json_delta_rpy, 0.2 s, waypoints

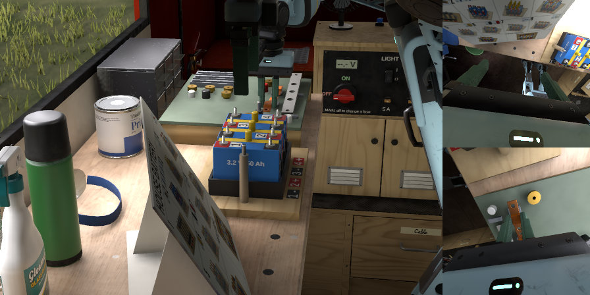R 406 -240 100, 1 0 -100, 100 -1 1, 18. L 375 339 345, 0 0 -100, 0 -100 0, 110. Base. Camera 228 1389 669, 16 -91 -39, -99 -17 -2

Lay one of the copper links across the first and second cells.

{"right": {"position": {"x": 2.1, "y": 10.7, "z": 42.0}, "grip": 0.00}, "left": {"position": {"x": -0.1, "y": 0.0, "z": 0.2}}}
